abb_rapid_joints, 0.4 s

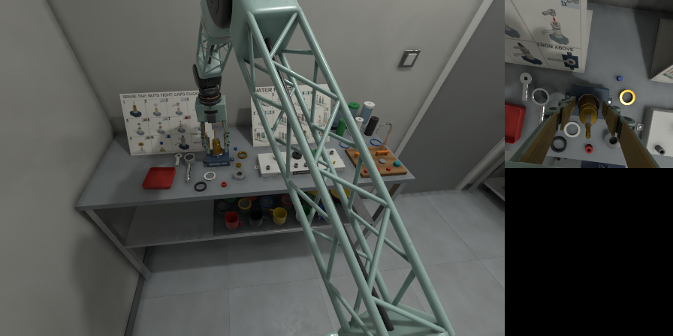R joints -18 51 81 0 48 18, 898 282 86, 0 0 -100, 0 -100 0, 69. Torso joints 143. Camera 62 201 737, 72 -8 -69, -10 -99 0
MoveAbsJ [-18.0,51.0,81.0,0.0,48.1,18.0], vmax, fine, tool0;
g_MoveTo 69.3;
Set_torso [142.9];

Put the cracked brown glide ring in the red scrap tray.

MoveAbsJ [-18.0,51.0,80.9,0.0,48.3,18.0], vmax, fine, tool0;
g_MoveTo 29.3;
